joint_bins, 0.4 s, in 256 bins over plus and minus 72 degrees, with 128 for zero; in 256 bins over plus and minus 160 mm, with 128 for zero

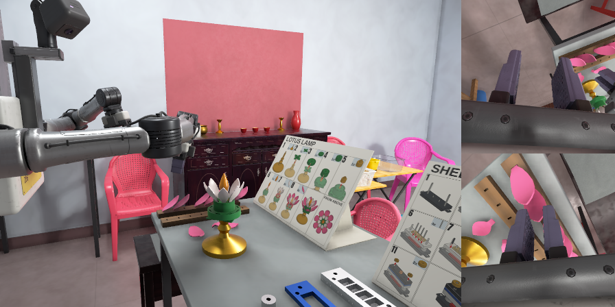R joints 92 -1 -89 69 104 -97 94, 511 99 937, -23 -1 -97, 36 93 -10, 15. L joints 83 79 -54 139 102 -97 -55, 340 322 1032, 23 -11 -97, 87 -42 26, 38. Torso joints 218. Base. Camera 302 -934 1178, 37 91 -17, 93 -38 0

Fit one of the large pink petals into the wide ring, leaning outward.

122 127 123 115 139 124 183 39 128 128 127 128 127 129 128 103 130 128 128 128
